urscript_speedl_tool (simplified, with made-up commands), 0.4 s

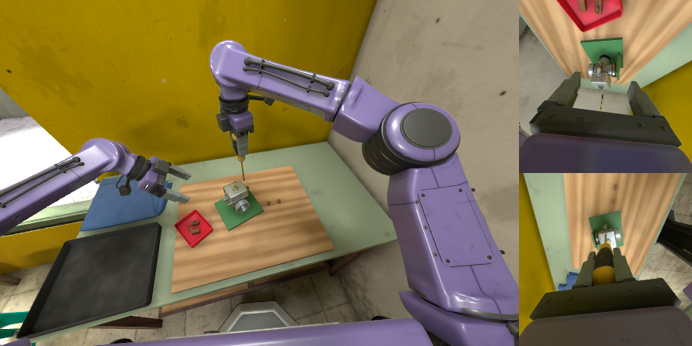R -58 325 395, 0 100 1, 52 0 -85, 30. L -240 444 343, 63 77 13, -21 0 98, 85. Base. Camera 642, 0 74 67, 100 0 0

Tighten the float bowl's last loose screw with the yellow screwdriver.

right: speedl(in_tool([-0.055, -0.007, -0.002, 0.00, 0.00, -1.78]), a=5)
right: rq_move(255)
left: speedl(in_tool([0.000, 0.000, 0.000, 0.00, 0.00, 0.00]), a=5)
left: rq_move(24)
set_base([0.000, 0.000, 0.000])
